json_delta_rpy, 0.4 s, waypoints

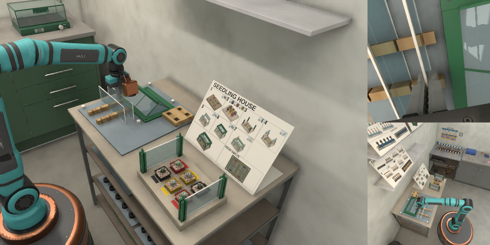R 640 13 90, 0 0 -100, 99 -10 0, 2. Base. Camera -60 -1062 865, 60 54 -60, 69 -72 4

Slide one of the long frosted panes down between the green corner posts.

{"arm": {"position": {"x": -1.9, "y": -12.5, "z": 73.2}, "rotation": {"roll": 0.0, "pitch": 0.1, "yaw": -0.5}, "grip": 0.00}}
